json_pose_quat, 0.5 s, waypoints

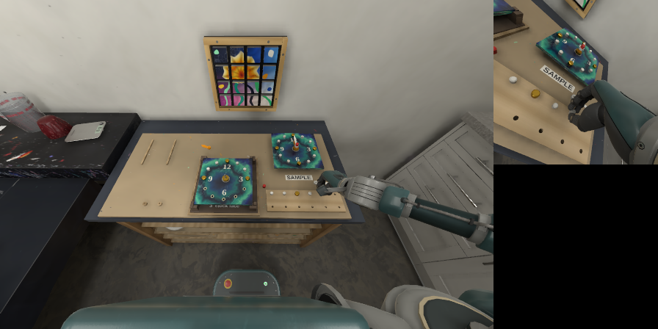R 422 -298 859, 1 0 -100, 100 0 1, 3, tips 15 36 124, 24 54 125, 7 56 126, -10 42 56, -22 41 51. Base. Head 0 54. Camera 124 -5 1442, 59 0 -81, 0 -100 0
{"arm": {"position": [0.422, -0.298, 0.859], "rotation": [0.001, 0.707, 0.707, 0.003], "gripper": 0.003, "thumb": [0.015, 0.036, 0.124], "index": [0.024, 0.054, 0.125], "middle": [0.007, 0.056, 0.126], "ring": [-0.010, 0.042, 0.056], "little": [-0.022, 0.041, 0.051]}, "base": [0.000, 0.000, 0.000], "head": [0.002, 0.942]}

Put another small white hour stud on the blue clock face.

{"arm": {"position": [0.426, -0.118, 0.886], "rotation": [-0.003, 0.707, 0.707, 0.000], "gripper": 0.000, "thumb": [0.016, 0.052, 0.118], "index": [0.021, 0.046, 0.122], "middle": [0.006, 0.046, 0.120], "ring": [-0.011, 0.042, 0.056], "little": [-0.021, 0.041, 0.051]}, "head": [0.001, 0.941]}
